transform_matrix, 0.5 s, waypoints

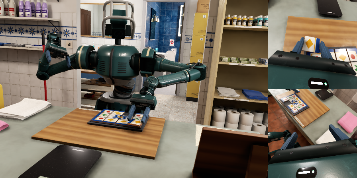R 302 -255 251, 57 54 -62, 80 -52 29, 110. L 547 257 70, 79 -14 -60, -21 -98 -4, 54. Base. Camera 1425 441 413, -95 -22 -23, -23 97 5
right matrix: 0.164 0.804 0.571 0.302 0.667 -0.517 0.536 -0.255 0.727 0.293 -0.621 0.251; gripper: 0.110
left matrix: 0.579 -0.205 0.789 0.547 -0.153 -0.978 -0.142 0.257 0.801 -0.039 -0.598 0.070; gripper: 0.054
base: 0.000 0.000 0.000

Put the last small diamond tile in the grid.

right matrix: 0.164 0.804 0.572 0.302 0.667 -0.517 0.536 -0.255 0.727 0.294 -0.621 0.251
left matrix: 0.397 -0.714 0.577 0.479 -0.472 -0.698 -0.539 0.230 0.787 -0.058 -0.614 0.071; gripper: 0.048
